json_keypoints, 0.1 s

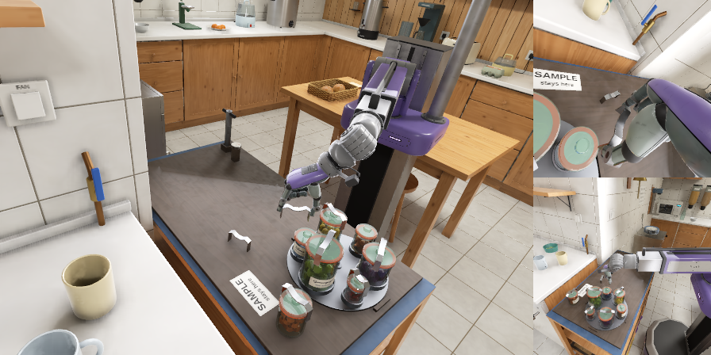R 685 65 152, 1 0 -100, 61 -80 1, 41, tips 15 5 122, 15 88 122, 7 33 70, -8 29 64, -17 31 56. Base. Camera 1294 390 674, -69 -48 -54, -63 77 11
{"arm": {"points": [684.1, 65.5, 272.1, 667.0, 89.2, 151.8, 703.7, 41.0, 152.4], "thumb": [15.2, 4.6, 122.3], "index": [14.8, 87.8, 122.3], "middle": [6.9, 32.7, 69.9], "ring": [-7.5, 28.6, 63.7], "little": [-17.1, 31.2, 56.3]}, "base": [0.0, 0.0, 0.000]}

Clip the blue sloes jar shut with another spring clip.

{"arm": {"points": [680.6, 101.3, 271.0, 669.5, 120.7, 151.0, 691.9, 81.5, 151.0], "thumb": [17.2, 38.1, 116.2], "index": [17.3, 56.8, 120.3], "middle": [6.9, 32.3, 70.2], "ring": [-7.7, 28.4, 63.3], "little": [-16.5, 30.8, 57.3]}}
